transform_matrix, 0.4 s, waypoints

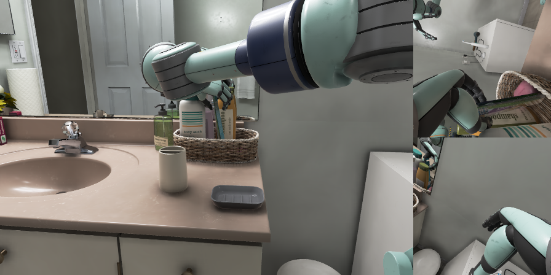R 523 13 384, 0 0 -100, 100 0 0, 96, tips 15 -12 123, 21 106 124, 4 106 125, -13 107 122. L 670 454 179, 66 -21 -72, 20 97 -10, 29, tips 15 -25 124, 21 -69 125, 4 -70 125, -13 -69 121. Camera -278 377 345, 95 12 -28, 12 -99 -1
right matrix: 0.002 1.000 -0.001 0.523 1.000 -0.002 -0.001 0.013 -0.001 -0.001 -1.000 0.384; gripper: 0.096; thumb: 0.015 -0.012 0.123; index: 0.021 0.106 0.124; middle: 0.004 0.106 0.125; ring: -0.013 0.107 0.122
left matrix: -0.724 0.203 0.659 0.670 0.078 0.974 -0.214 0.454 -0.685 -0.104 -0.721 0.179; gripper: 0.029; thumb: 0.015 -0.025 0.124; index: 0.021 -0.069 0.125; middle: 0.004 -0.070 0.125; ring: -0.013 -0.069 0.121

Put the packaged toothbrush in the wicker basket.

right matrix: 0.001 1.000 0.000 0.523 1.000 -0.001 -0.001 0.014 -0.001 0.000 -1.000 0.384
left matrix: -0.719 0.200 0.665 0.670 0.077 0.975 -0.210 0.455 -0.690 -0.100 -0.716 0.183; gripper: 0.030; thumb: 0.014 -0.023 0.124
